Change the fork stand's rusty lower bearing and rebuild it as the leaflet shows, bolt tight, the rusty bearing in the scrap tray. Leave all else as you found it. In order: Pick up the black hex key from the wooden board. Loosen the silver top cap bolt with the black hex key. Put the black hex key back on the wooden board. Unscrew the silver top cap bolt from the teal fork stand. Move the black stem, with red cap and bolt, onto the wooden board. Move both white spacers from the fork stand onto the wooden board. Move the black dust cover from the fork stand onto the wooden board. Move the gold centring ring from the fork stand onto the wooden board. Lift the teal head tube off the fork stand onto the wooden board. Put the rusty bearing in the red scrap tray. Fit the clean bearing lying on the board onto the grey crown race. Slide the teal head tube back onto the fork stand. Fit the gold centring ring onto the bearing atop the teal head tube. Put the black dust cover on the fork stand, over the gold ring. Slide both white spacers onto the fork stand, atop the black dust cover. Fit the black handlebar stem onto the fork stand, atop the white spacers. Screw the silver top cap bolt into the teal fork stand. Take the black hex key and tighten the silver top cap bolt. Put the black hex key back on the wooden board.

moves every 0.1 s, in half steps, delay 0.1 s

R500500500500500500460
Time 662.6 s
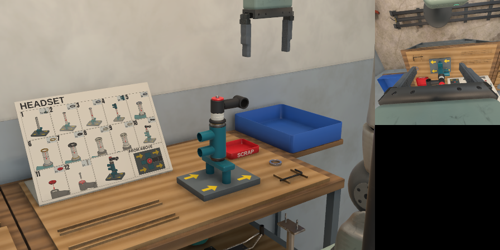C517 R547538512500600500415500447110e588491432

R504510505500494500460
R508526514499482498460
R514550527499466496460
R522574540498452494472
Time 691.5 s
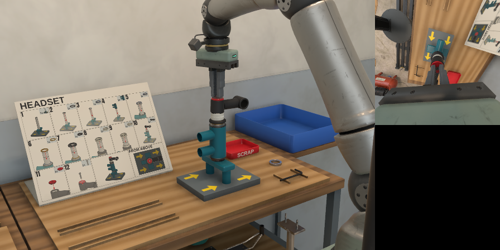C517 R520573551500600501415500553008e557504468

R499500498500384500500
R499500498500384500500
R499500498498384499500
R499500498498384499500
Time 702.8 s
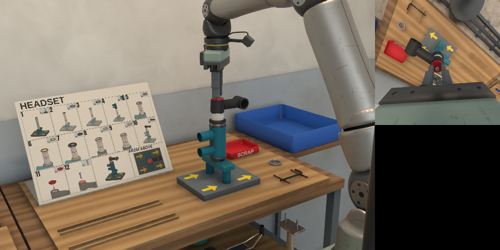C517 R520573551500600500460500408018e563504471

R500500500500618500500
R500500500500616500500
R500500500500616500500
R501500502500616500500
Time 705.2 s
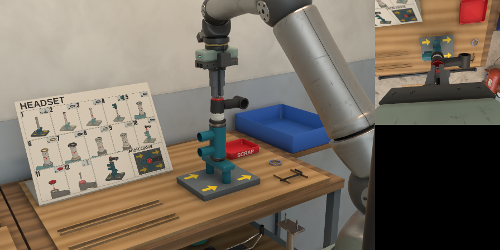C517 R520573551500600500586499552008e547507464

R500500500500426500500
R500500500498394501500
R500500500498386501500
R499500498500384500500
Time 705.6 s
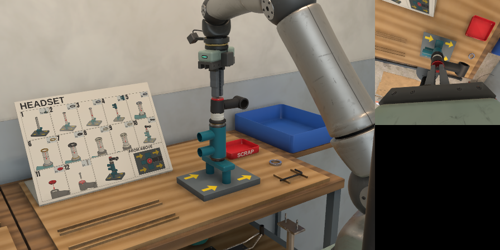C517 R520573551500600500552500585008e549506466

R499500498500384500500
R499500498498384501500
R499500498498382501500
R499500498498382501500
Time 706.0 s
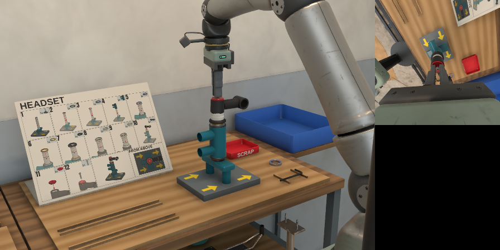C517 R520573551500600501467500594008e554505467

R499500498498384501500
R499500498500384500500
R499500498500384500500
R499500498498384501500
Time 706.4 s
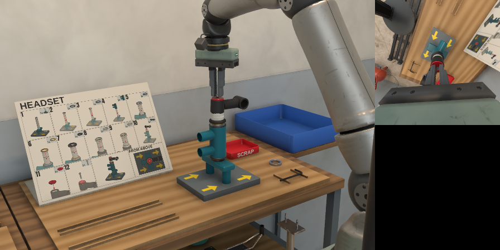C517 R520573551500600501406500533008e558504469

R499500498498382499500
R499500498500382500500
R499500498500384500500
R499500498500384500500
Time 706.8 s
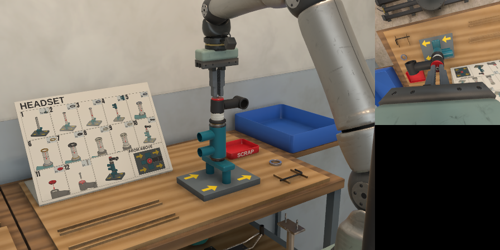C517 R520573551500600500415500447008e561504471

R499500498500384500500
R499500498500384500500
R499500498499384498500
R499500498499382498500
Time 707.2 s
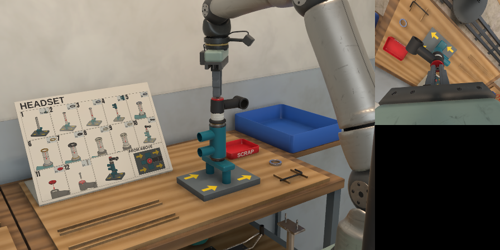C517 R520573551500600501488501401008e565504472

R499500498498382501500
R499500498498384501500
R499500498500384500500
R499500498500384500500e508500506
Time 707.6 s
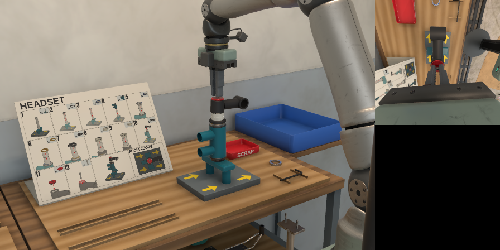C517 R520573551500600500570500429008e568504475

R499498498498384501500
R499498498498384501500
R500496500500384500500
R500498500500410500500
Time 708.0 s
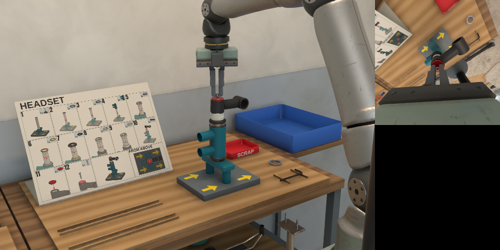C517 R520572551500600500600500509008e570505476

R500500500500458500500
R500500500
hold
hold
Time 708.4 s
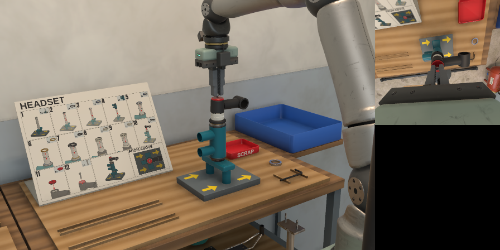C517 R520572551500600501587499548008e572505477

R500500500498500501513
hold
R500500500500500500500
hold
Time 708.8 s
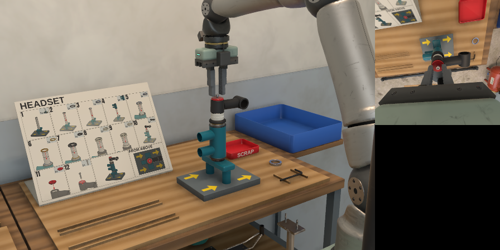C517 R520572550500600500588500548021e572505477

hold
hold
R500500500500518500540
R500500500500542500500
R500500500500566500500
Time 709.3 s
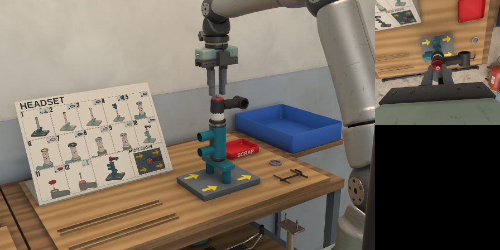C517 R520572550500600500590500543033e572505477

R500500500500586500500
R500500500500596500500
R500502500500600500500
R500516500500598500500
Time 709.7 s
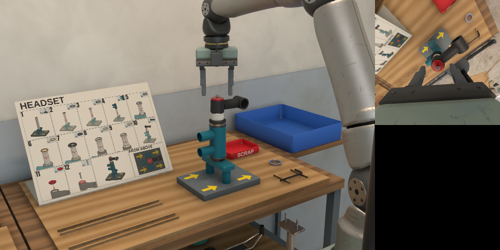C517 R520572550500600500599500484061e570504476

R501530502500590500500
R500538500500574500500
R500540500500556500500
R500534500500534500500
